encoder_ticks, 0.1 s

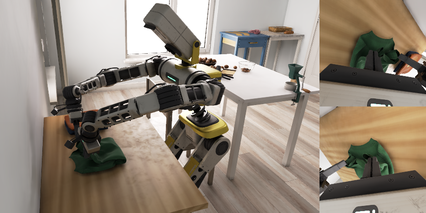R joints 75 22 -73 68 -90 76 47, 555 -49 75, 4 42 -91, -8 -90 -42, 2. L joints 104 24 -127 71 -42 50 32, 554 91 76, 5 -42 -91, 11 -90 42, 2. Torso joints 293. Base. Camera 743 1041 710, -44 -80 -41, -88 47 3
2900,2302,1213,2822,1022,2914,2577,2,3236,2320,601,2861,1565,2620,2415,2,293,0,0,2048

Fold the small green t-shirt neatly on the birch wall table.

2900,2311,1217,2835,1026,2914,2569,2,3242,2328,604,2873,1562,2620,2407,2,293,0,0,2048
